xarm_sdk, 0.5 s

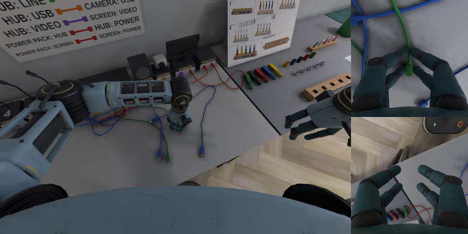R 287 -368 191, 0 0 -100, 0 100 0, 27, tips 18 -22 131, 19 22 131, -19 21 131, -19 -21 131. L 401 -16 16, 0 0 -100, 40 -92 0, 2, tips 19 9 132, 19 -9 132, -19 -13 132, -19 14 131. Base. Head 0 60. Camera 119 -2 570, 50 0 -87, 0 -100 0
right.set_servo_cartesian([287.5, -367.8, 190.8, -180.0, 0.0, 179.8])
right.set_gripper_position(209)
right.move_thumb(18.5, -21.8, 130.9)
right.move_index(18.6, 21.9, 130.7)
right.move_middle(-18.6, 21.4, 130.9)
right.move_ring(-18.6, -21.3, 131.2)
left.set_servo_cartesian([400.6, -15.7, 15.7, -179.9, -0.2, 23.7])
left.set_gripper_position(14)
left.move_thumb(18.8, 8.6, 132.0)
left.move_index(18.6, -9.4, 131.9)
left.move_middle(-18.6, -13.5, 131.6)
left.move_ring(-18.6, 13.6, 131.0)
base.move(0.0, 0.0, 0.0)
head.move(-0.1, 60.1)

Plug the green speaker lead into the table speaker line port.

right.set_servo_cartesian([287.7, -367.7, 190.9, -180.0, 0.0, 179.8])
right.set_gripper_position(207)
right.move_index(18.6, 22.0, 130.7)
right.move_middle(-18.6, 21.5, 130.8)
right.move_ring(-18.6, -21.4, 131.0)
left.set_servo_cartesian([400.4, -14.8, 34.3, -179.8, -0.1, 23.6])
left.set_gripper_position(2)
left.move_thumb(18.6, -25.7, 107.5)
left.move_index(18.6, 35.8, 92.2)
left.move_middle(-18.6, 32.3, 94.8)
left.move_ring(-18.6, -30.9, 96.1)
base.move(0.2, 0.1, 0.0)
head.move(-0.1, 60.0)
